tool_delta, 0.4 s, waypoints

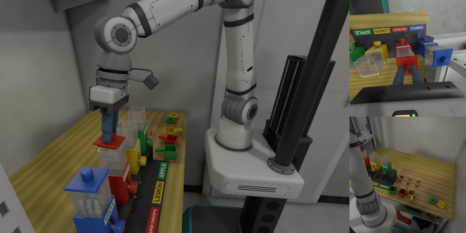R -152 232 373, -14 98 -13, -6 -14 -99, 19. Base. Camera 549, 1 43 90, 100 -2 0

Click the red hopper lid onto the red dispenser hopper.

R502498506506506500493
